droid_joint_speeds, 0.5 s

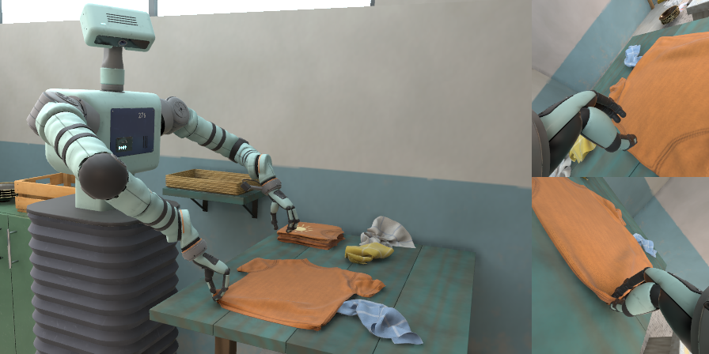R joints 66 41 -103 109 34 -70 120, 400 -83 827, 0 0 -100, 97 26 0, 0, tips 12 36 104, 19 46 105, 3 38 105. L joints 30 62 -44 119 55 -75 72, 443 238 930, 0 0 -100, -99 17 0, 32, tips 13 -17 104, 18 -61 105, 3 -62 105. Torso joints 331. Base. Camera 981 -1110 1324, -40 90 -16, 91 41 3

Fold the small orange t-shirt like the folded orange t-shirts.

[0.00, 0.00, 0.00, 0.00, 0.00, 0.00, 0.00, 1.00, 0.000, 0.000, 0.000, 0.000, 0.000, 0.000, 0.000, 0.000, 0.000, -0.29, 0.04, 0.01, 0.22, -0.27, -0.07, 0.28, 0.60, 0.000, 0.000, 0.000, 0.000, 0.000, 0.000, 0.000, 0.000, 0.000, 0.000, 0.000, 0.000, 0.000]
